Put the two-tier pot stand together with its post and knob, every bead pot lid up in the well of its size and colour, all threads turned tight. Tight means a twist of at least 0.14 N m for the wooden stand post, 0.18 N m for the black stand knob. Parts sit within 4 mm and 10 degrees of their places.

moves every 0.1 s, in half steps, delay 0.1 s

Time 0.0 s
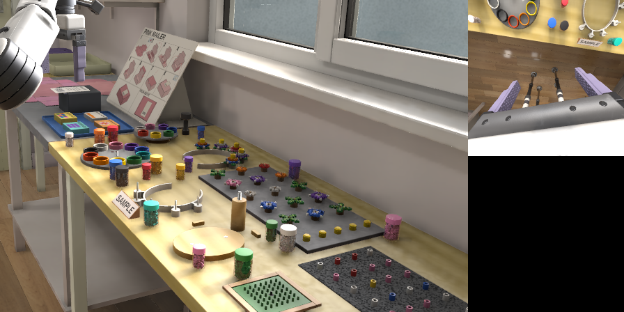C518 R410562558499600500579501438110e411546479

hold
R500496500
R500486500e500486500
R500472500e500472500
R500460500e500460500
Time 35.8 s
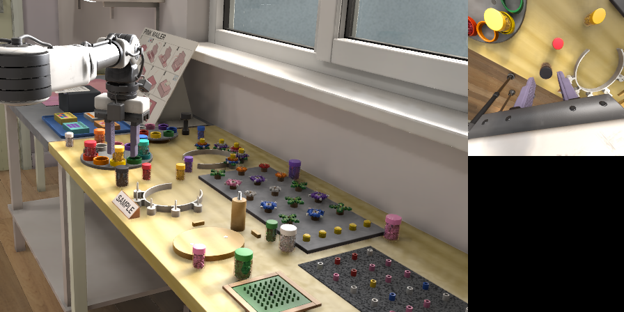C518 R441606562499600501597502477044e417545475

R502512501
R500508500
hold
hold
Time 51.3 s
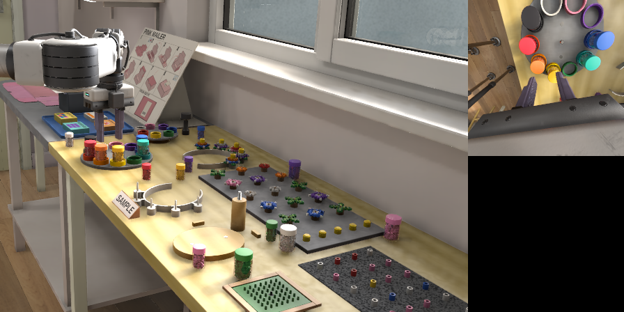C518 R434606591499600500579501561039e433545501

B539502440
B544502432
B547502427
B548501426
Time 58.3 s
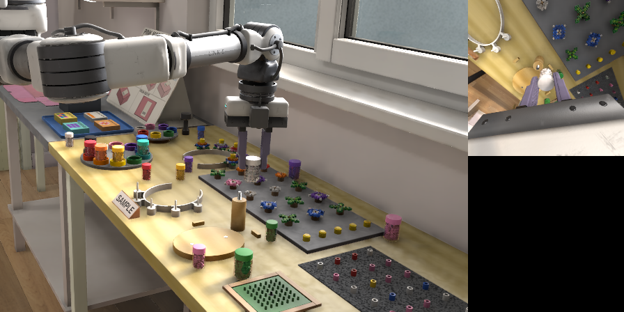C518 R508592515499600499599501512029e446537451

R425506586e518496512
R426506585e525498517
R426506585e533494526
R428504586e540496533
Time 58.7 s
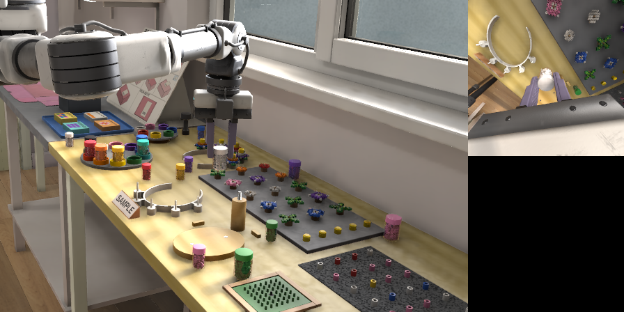C518 R492593533499600500599501512029e451536455

R428504586e547496541
R428504586e550492546
R426504585e554490557
R426504585502500501500e557492564
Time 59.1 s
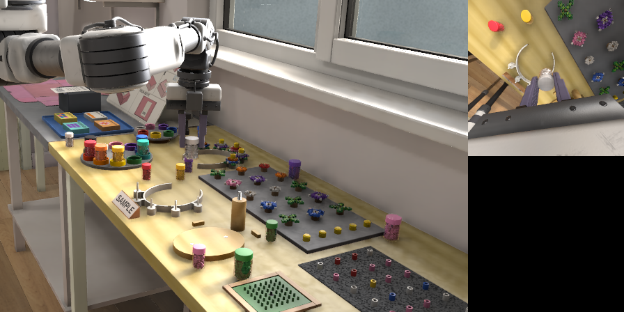C518 R477594551499600499599501512029e462534465

R426504585e558488575
R428504586
R426506585
R426504585
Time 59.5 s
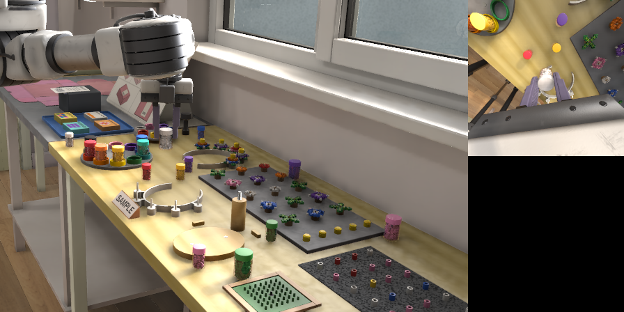C518 R459595572499600499599501512029e475532483

R426504585e548486613
R427504587
R428504586
R426504585
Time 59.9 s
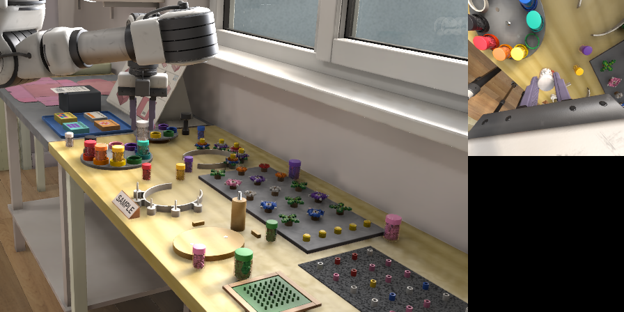C518 R445595587499600499599501512029e484530509

R426504585e512492628
R426504585e501492629
R428504586503500500500e492494625
R429510584e483502623
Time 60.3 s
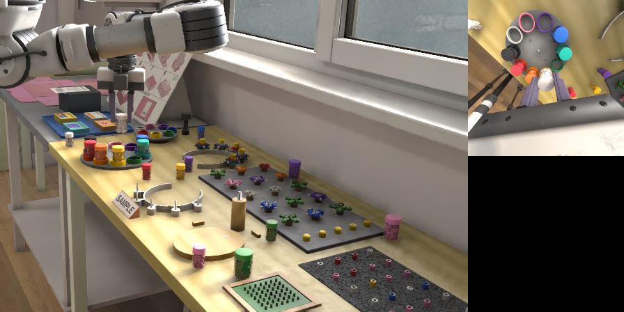C518 R430596605499600499599501512029e484528538

R431516578e477508615
R445530561e478518590
R464540541e484524561
R484538520e492518529
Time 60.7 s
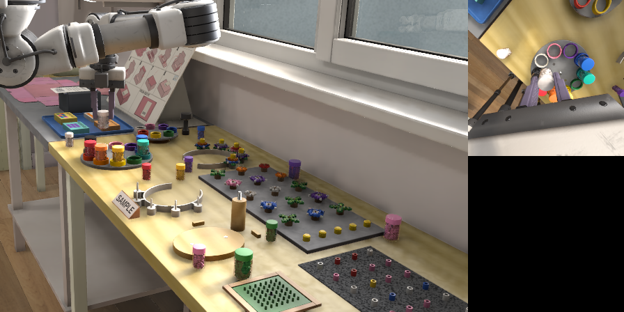C518 R417601620499600500599501512029e480531558

R495530506
R500520500
R500512500
R500508500
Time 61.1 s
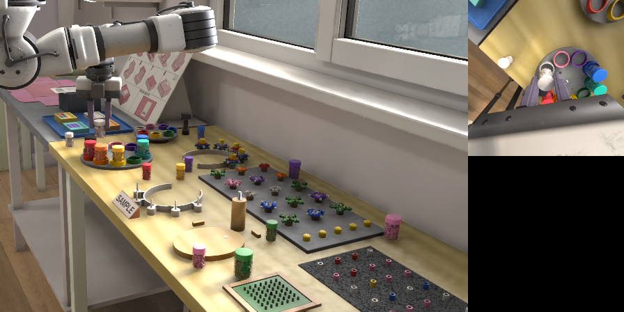C518 R416607622499600500599501512029e479534559

R500504500
hold
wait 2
R503508500
R504516498497500500500
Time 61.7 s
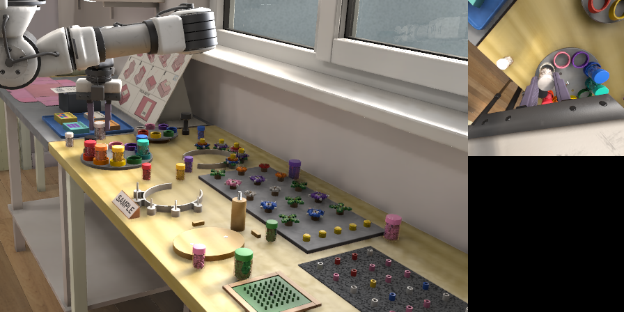C518 R416608622499600500599501512029e480534559

R503522497
R501522498
R500520500
R500518500
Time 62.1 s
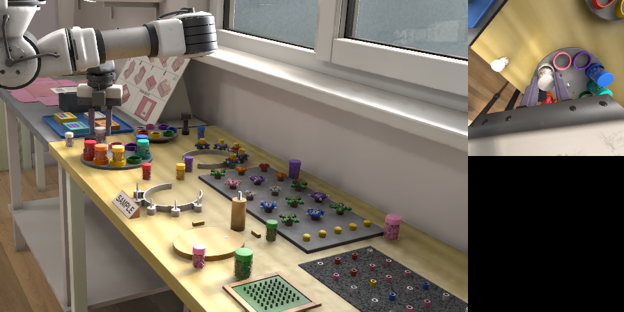C518 R416613621499600499599501512029e480537560

R500514500
R500508500500500500510
R500504500
hold
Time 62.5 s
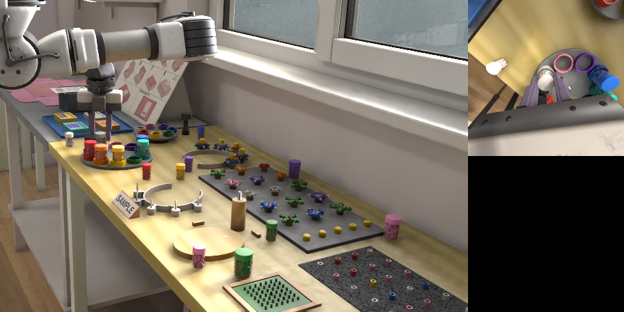C518 R416615621499600499599502512029e480538560

hold
hold
hold
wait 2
R500486500
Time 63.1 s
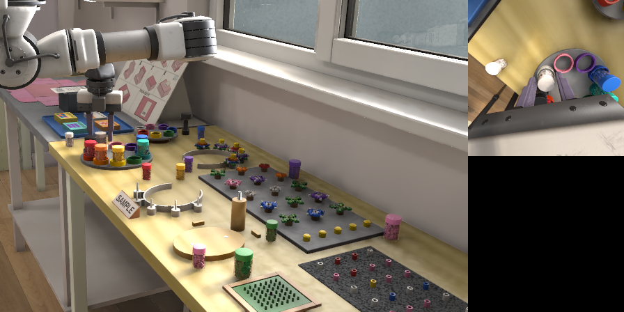C518 R416615621499600499599502512039e480538560

R501470498500502500500e499476494
R505448497500504500500
R512434489500506500505
R530436465500506500500
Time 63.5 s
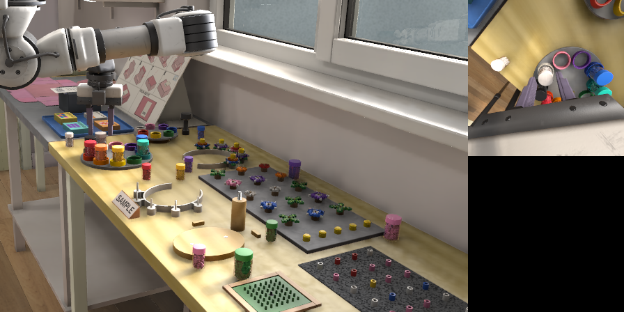C518 R417607621499600499599501510039e480532557

R551450441500508500500
R564470424500508500500e524480388
R569488417500506500500e517490380
R569500414497506500500e511496375
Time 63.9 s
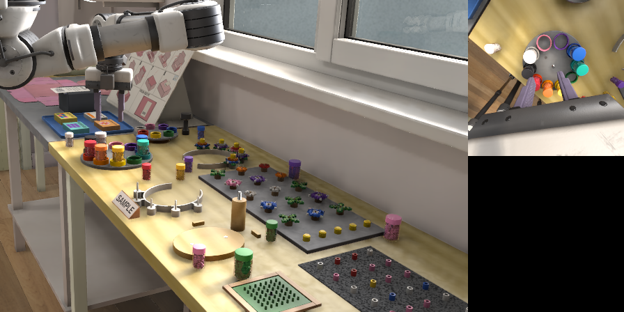C518 R428598608499600500600501504044e485528535

R570504413497508500500e502504370
R569502412500508500500e490502366
R567502410500506500500e479502367
R566502409498506499500
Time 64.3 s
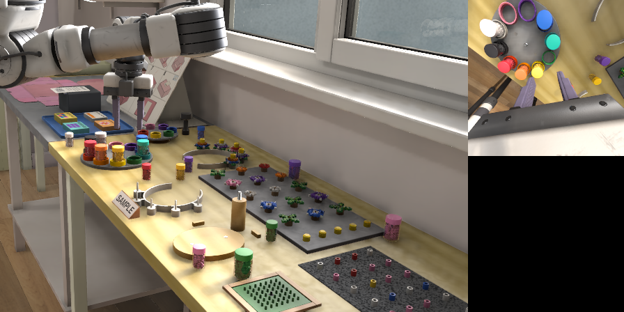C518 R444598587498600500600502499044e483529506

R564502408498508499500
R564502408498508499500
R563502407498506499500e439504384
R561502405498506499500e432502391
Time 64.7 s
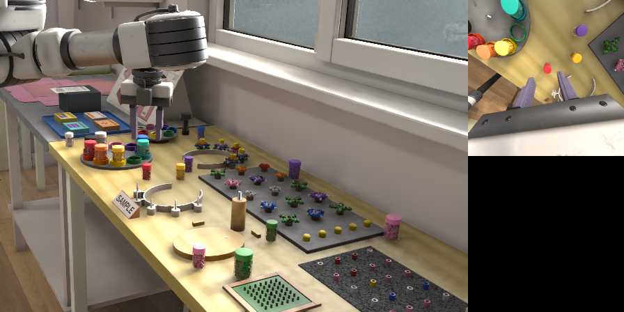C518 R456599570499600499600501494044e472531479

R560502407499506502500e427502400
R558502406499508502500
R557502404498508499500
R555502403498508499500
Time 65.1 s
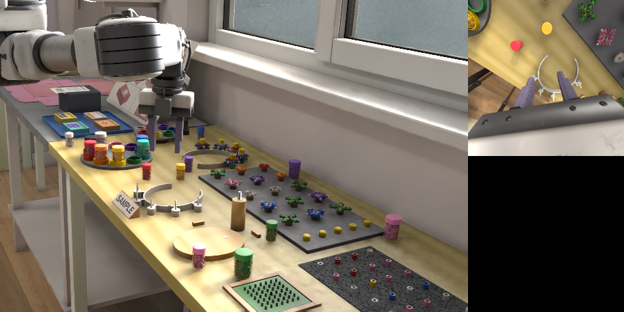C518 R469599550498600499599502489044e456533459

R555502403498506499500e424506438
R554502402498506499500e426502448
R554502402498508499500e433500459
R552502401500508500500e436506464
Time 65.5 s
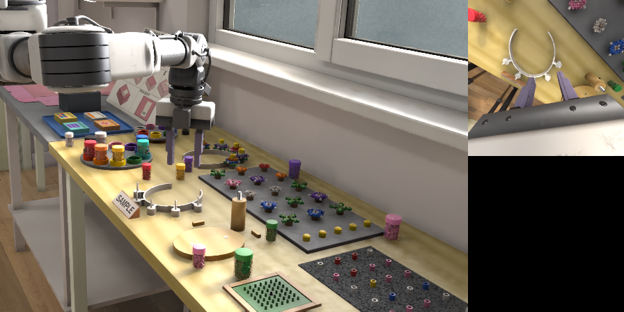C518 R482600527499600499599501484044e440534448

R551502399500506500500e443504472
R548502400498506499500
R548502400498508499500
R546502398498508499500
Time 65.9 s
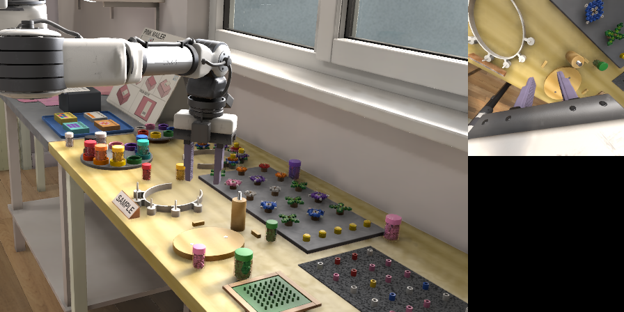C518 R491600508499600499598501480044e429536442

R545502397499508502500e469500488
R543502399499506502500e476498491
R543502399498506499500e484502495
R541504399498508499500e488508496
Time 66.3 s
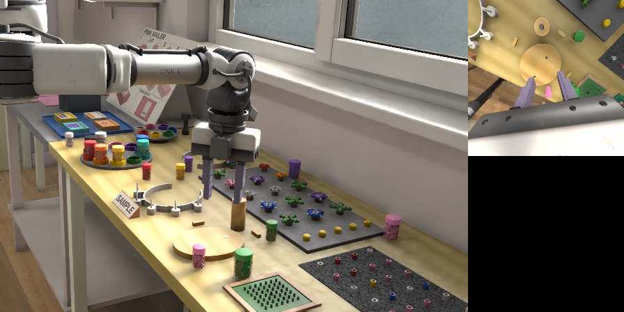C518 R500601486498600500597502475044e424537440

R536506401498508499500e494506498
R529514416498506499500
R522524438498504499500
R512528466
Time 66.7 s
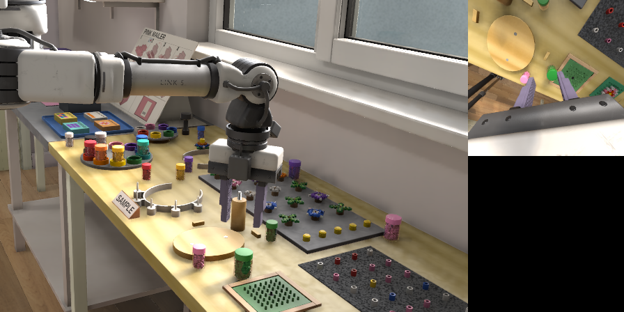C518 R508604466498600499595501469044e423540440

R504528488
R500520500
R500514503
hold
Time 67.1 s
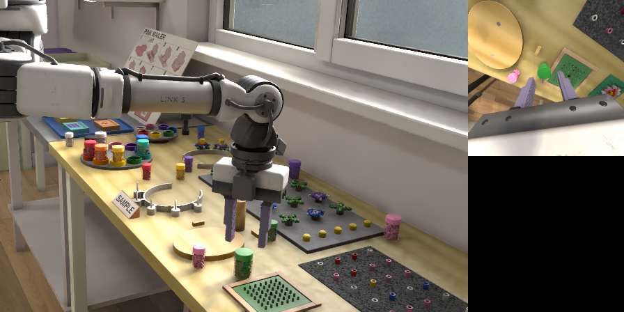C518 R508608464499600499595501469044e423542439

R500504500
hold
hold
hold
